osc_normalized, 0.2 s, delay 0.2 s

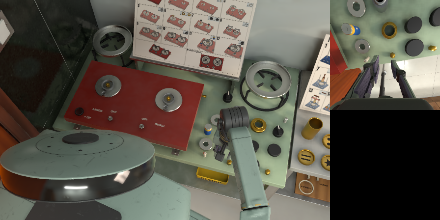R 495 -194 839, 0 1 -100, -5 -100 -1, 30. Base. Camera 32 -237 1918, 43 24 -87, 41 -91 -5

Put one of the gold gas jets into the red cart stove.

[0.003, -0.025, -0.037, 0.000, 0.000, 0.000, 0.49, 0.000, 0.000, 0.000]
